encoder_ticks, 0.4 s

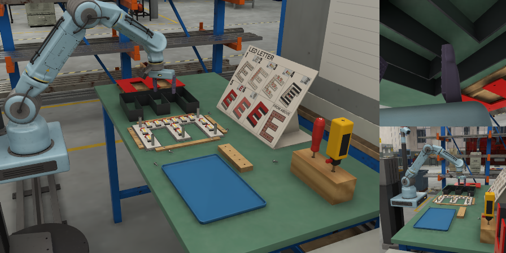R joints 12 33 25 95 -34 65 -48, 586 47 89, 1 0 -100, -76 65 -1, 72. Torso joints 440. Base. Camera 122 -1405 622, 36 83 -42, 92 -39 1
2185,2423,2334,3129,1660,2784,1502,72,440,0,0,2048

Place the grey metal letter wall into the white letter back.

2252,2402,2435,3205,1617,2754,1184,72,441,0,0,2048
